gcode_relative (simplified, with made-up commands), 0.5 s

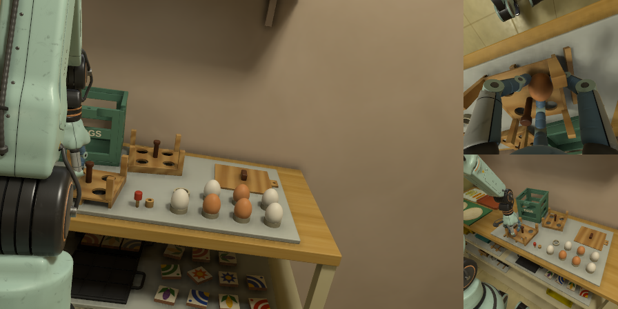R 342 48 50, 5 -2 -100, 78 63 2, 37, tips 0 -26 146, 23 13 146, -23 13 146. Base. Camera -518 -192 488, 93 -13 -35, -7 -98 18

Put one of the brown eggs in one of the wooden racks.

G91 G1 X0.0 Y0.0 Z0.0 A0.0 B0.0 C0.0 S46.5
M100 (thumb) 0.0 -13.9 3.1
M100 (index) 14.9 7.2 3.9
M100 (middle) -15.5 9.4 4.9
